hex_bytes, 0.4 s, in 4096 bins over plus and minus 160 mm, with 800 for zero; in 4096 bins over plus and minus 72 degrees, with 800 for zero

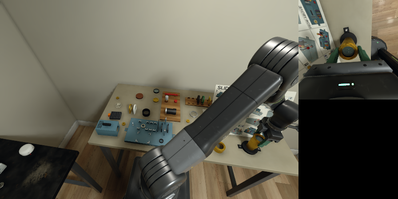R 577 649 356, 1 100 1, -25 1 -97, 59. Base. Camera 751, 0 70 71, 100 0 0

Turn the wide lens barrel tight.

7FF7FF8007F780CD288E9800800800
